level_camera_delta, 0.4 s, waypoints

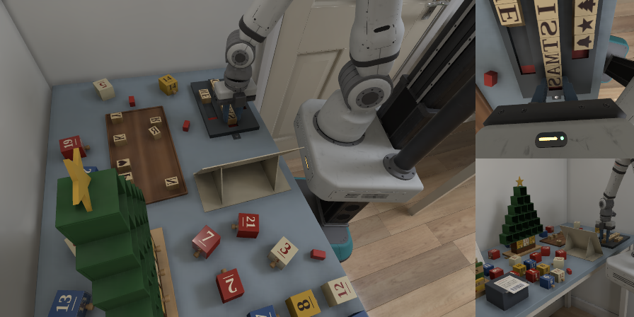R 47 569 592, 0 100 0, 95 0 32, 29. Base. Camera 601, 9 79 60, 99 -11 0

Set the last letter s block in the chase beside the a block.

R500500500500500500515
